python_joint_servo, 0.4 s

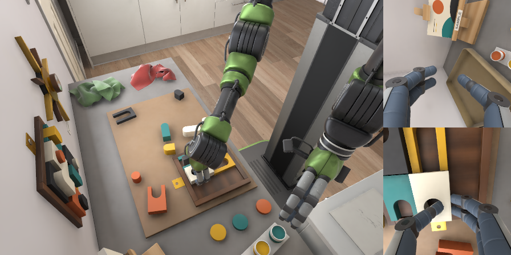R joints -42 41 34 -27 -101 -49, 518 118 828, -4 5 -100, -2 100 5, 9, tips 0 -13 145, 12 13 146, -12 12 147. L joints 25 -10 140 0 -111 0, 459 398 1083, 78 36 -51, -46 -21 -86, 36, tips 0 27 145, 12 -26 147, -12 -26 147. Torso joints 697. Base. Camera 700 478 1542, -27 -60 -76, -91 42 -1
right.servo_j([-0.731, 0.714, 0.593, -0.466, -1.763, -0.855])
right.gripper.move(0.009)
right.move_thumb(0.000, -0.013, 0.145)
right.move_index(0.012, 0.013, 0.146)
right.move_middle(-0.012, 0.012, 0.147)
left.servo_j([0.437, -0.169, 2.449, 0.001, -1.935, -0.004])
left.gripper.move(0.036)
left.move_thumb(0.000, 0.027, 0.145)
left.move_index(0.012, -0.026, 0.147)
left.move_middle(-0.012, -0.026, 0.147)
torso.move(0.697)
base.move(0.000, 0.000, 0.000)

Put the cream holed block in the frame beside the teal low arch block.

right.servo_j([-0.728, 0.736, 0.527, -0.464, -1.721, -0.837])
right.gripper.move(0.000)
right.move_thumb(0.000, -0.004, 0.142)
right.move_index(0.012, 0.006, 0.144)
right.move_middle(-0.012, 0.004, 0.143)
left.move_index(0.012, -0.026, 0.146)
left.move_middle(-0.012, -0.026, 0.146)
